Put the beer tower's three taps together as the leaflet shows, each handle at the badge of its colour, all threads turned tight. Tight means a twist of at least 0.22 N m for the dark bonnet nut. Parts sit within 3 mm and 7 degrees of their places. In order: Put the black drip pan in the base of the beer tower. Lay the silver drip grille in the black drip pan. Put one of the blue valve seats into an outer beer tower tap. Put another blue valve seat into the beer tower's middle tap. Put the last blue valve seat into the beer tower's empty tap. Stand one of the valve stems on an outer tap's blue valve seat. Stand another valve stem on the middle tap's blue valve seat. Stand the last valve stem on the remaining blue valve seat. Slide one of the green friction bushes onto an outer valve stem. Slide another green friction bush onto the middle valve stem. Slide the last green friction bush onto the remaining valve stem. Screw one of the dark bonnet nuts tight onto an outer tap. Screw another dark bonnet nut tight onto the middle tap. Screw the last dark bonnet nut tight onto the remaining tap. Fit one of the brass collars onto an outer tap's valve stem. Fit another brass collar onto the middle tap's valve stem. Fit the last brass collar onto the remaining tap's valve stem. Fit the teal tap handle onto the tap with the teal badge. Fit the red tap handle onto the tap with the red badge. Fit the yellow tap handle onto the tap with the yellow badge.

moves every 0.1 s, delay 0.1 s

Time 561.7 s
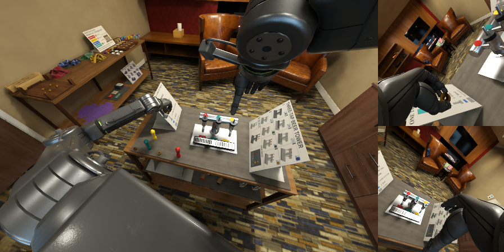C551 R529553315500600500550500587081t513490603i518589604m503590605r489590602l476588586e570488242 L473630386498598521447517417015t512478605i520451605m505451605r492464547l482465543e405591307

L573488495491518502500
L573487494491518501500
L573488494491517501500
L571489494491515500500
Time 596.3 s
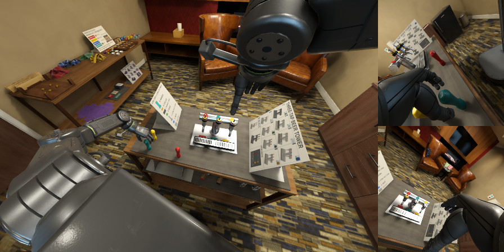C551 R529553315500600500550500587081t513490603i518589604m503590605r489590602l476588586e570488242 L430670359500600500401500514050t513492604i520430606m505430605r491467556l482468550e399589302

hold
hold
Lt500497500i500502500m500503500
Lt500495500i500504500m500505500
Lt500495500i500504500m500505500
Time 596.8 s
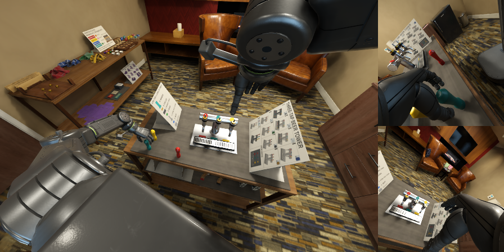C551 R529553315500600500550500587081t513490603i518589604m503590605r489590602l476588586e570488242 L430670359500600500401500514046t513490604i520431606m505432606r491467556l482468550e400589302

Lt500495500i500505500m500505500
Lt500496500i500505500m500506500
Lt500496500i500506500m500505500
Lt500496500i500506500m500506500
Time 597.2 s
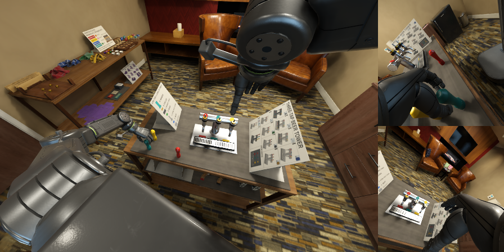C551 R529553315500600500550500587081t513490603i518589604m503590605r489590602l476588586e570488242 L430670359500600500401500514034t513485604i520438606m505439606r491467556l482468550e400589302

Lt500496500i500506500m500506500
Lt500496500i500506500m500506500
Lt500496500i500506500m500506500
Lt499500500i500507500m500501500
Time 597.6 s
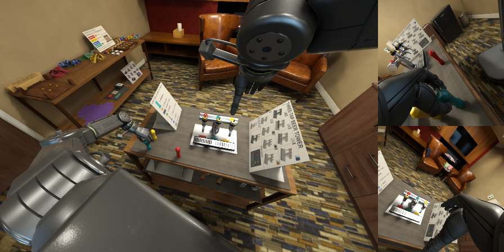C551 R529553315500600500550500587081t513490603i518589604m503590605r489590602l476588586e570488242 L430670359500600500401500514024t513482605i520444606m505445606r491467556l482468550e400589302

Lt500496499i500503499m500502499
Lt501488497i499504498m500505497r500499498l501499498
Lt502481495i499506497m500507496r500500497l501500498
L501497499t501486497i499506498m500506498l501500498
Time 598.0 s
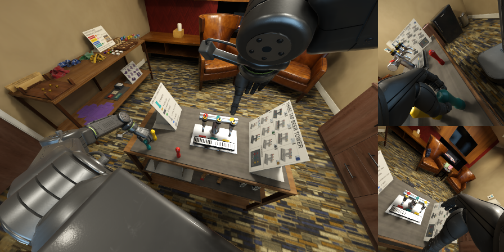C551 R529553315500600500550500587081t513490603i518589604m503590605r489590602l476588586e570488242 L430670359500600500401500514022t513480604i520446605m505446605r491466554l482467549e400589302

L502486499i499507498r500500498l500500498
L506473500500499500500t501487497m500507498r500500498
L518460502500497500500r500500498l500500498
L533453504500495500500t501485497r500500498l501500498
